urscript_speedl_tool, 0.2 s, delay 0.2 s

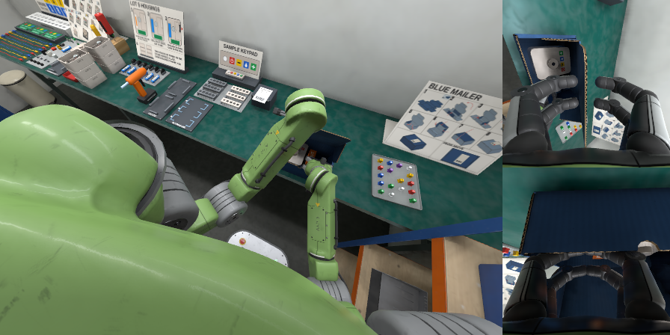R 284 641 355, 30 71 64, -91 0 42, 0, tips 19 -7 130, 18 4 131, -18 5 131, -18 -6 131. L 182 446 409, 28 76 58, 34 -65 68, 22, tips 18 19 131, 18 -19 131, -18 -19 131, -18 19 131. Base. Camera 720, 0 88 47, 100 0 0

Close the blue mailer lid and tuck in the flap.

speedl(in_tool([0.000, 0.000, 0.000, 0.00, 0.00, 0.00]), a=5) # right
rq_move(255) # right
set_thumb([0.000, 0.000, 0.000]) # right
set_index([0.000, 0.000, 0.000]) # right
set_middle([0.000, 0.000, 0.000]) # right
set_ring([0.000, 0.000, 0.000]) # right
speedl(in_tool([0.000, -0.001, 0.004, 0.02, 0.00, 0.00]), a=5) # left
rq_move(210) # left
set_thumb([0.000, 0.000, 0.000]) # left
set_index([0.000, 0.000, 0.000]) # left
set_middle([0.000, 0.000, 0.000]) # left
set_ring([0.000, 0.000, 0.000]) # left
set_base([0.000, 0.000, 0.00])
